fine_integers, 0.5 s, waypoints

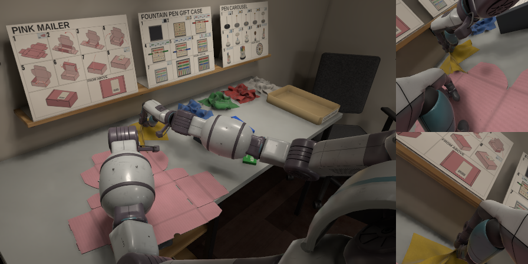R 1043 -206 70, 64 -3 -77, 77 -3 64, 0, tips 18 45 153, 31 56 153, 6 61 155. L 874 -25 3, 3 -2 -100, -79 61 -4, 28, tips 24 -25 133, 24 -92 135, 8 -54 93. Base. Camera 109 525 763, 55 -65 -52, -72 -69 10
104273,-20609,6979,18495,17766,6323,0,1808,4456,15336,3109,5642,15278,580,6145,15477,87419,-2534,283,-13831,27986,-570,2769,2402,-2531,13340,2440,-9236,13532,849,-5443,9330,0,0,0

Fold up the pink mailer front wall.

106480,-21337,7032,18415,17687,6442,0,2429,7004,14414,2868,4445,14748,658,5328,15048,87317,-2523,-965,-13827,27981,-614,3314,2512,-2018,13511,2447,-9368,13625,849,-5446,9384,-12,-6,-1
